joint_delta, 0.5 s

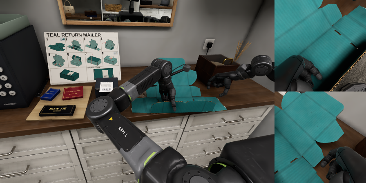R joints 92 63 -70 114 82 -68 42, 492 -207 73, -6 22 -97, 97 26 0, 40, tips 16 9 120, 15 85 121, 6 44 74, -10 40 66, -21 39 60. L joints 87 30 -69 94 92 -86 46, 458 34 28, -56 -15 -81, -77 44 45, 40, tips 16 -4 125, 16 -74 125, 6 -44 72, -10 -41 64, -21 -40 58. Torso joints 213. Base. Camera -15 356 485, 79 -21 -58, -22 -97 6

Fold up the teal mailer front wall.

R455462446450372553613494t500500497i500500495m499500500r500500499l500500500 L496499497497499501498507t499499500i499486500m500500501r500500501l500500501 B500500500
